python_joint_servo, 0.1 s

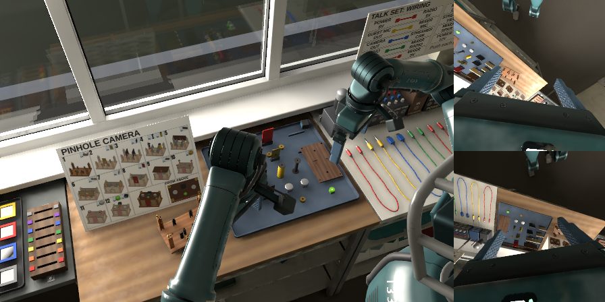R joints 110 51 -72 112 -63 115 -111, 356 -216 499, 0 0 -100, 0 100 0, 110. L joints 122 35 -79 93 -60 115 -112, 390 146 566, 0 0 -100, 0 100 0, 110. Torso joints 499. Base. Camera 149 426 1226, 43 -47 -77, -75 -66 -2
right.servo_j([1.918, 0.895, -1.252, 1.959, -1.107, 2.010, -1.936])
right.gripper.move(0.110)
left.servo_j([2.122, 0.602, -1.382, 1.628, -1.043, 2.010, -1.949])
left.gripper.move(0.110)
torso.move(0.499)
base.move(0.000, 0.000, 0.000)

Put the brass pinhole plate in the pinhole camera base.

right.servo_j([1.919, 0.892, -1.253, 1.958, -1.108, 2.011, -1.935])
left.servo_j([2.121, 0.604, -1.382, 1.627, -1.043, 2.011, -1.951])
base.move(0.043, -0.007, 0.118)
